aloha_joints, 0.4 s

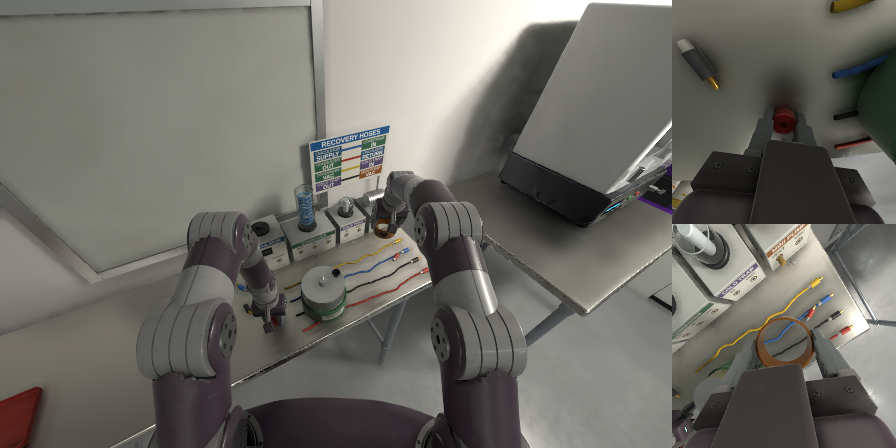R joints -4 46 11 57 0 46 0, 661 -145 227, 32 2 -95, 7 -100 0, 76. L joints 4 39 33 97 0 12 1, 410 215 17, -1 0 -100, 9 -100 0, 31. Torso joints 826. Base. Camera 27 3 817, 73 2 -69, 3 -100 0
[0.076, 0.682, 0.569, 1.690, 0.001, 0.204, 0.010, 0.33, -0.073, 0.809, 0.200, 1.004, -0.001, 0.797, 0.005, 0.81, 0.826, 0.000, 0.000, 0.000]

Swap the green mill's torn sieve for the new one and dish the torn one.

[0.074, 0.534, 0.532, 1.780, 0.002, 0.295, 0.179, 0.00, -0.073, 0.807, 0.201, 1.006, -0.001, 0.795, 0.005, 0.71, 0.826, 0.000, 0.000, 0.000]
